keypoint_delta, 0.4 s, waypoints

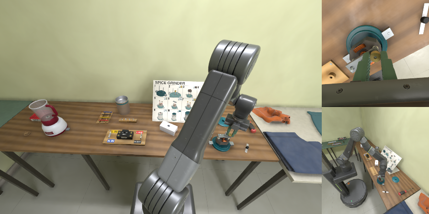R 406 630 505, -1 100 0, 86 1 -52, 18. Base. Camera 738, 0 64 76, 100 0 0

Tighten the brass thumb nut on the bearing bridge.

R500500500487500508513500493 B500500500
